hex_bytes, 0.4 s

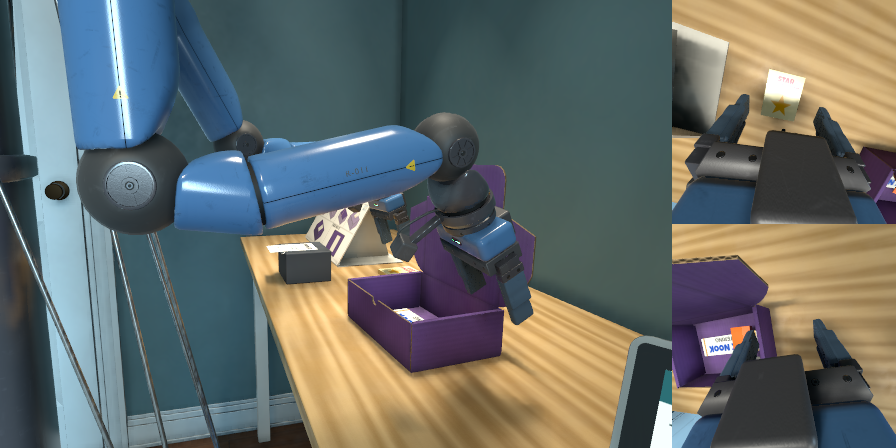R 212 190 578, 41 87 29, 36 14 -92, 80. L 150 222 1100, 30 95 13, 40 0 -92, 94. Base. Camera 309, 0 16 99, 100 0 0

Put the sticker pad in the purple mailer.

80080080080080080026E7E48009E67D77FD87500A800800800
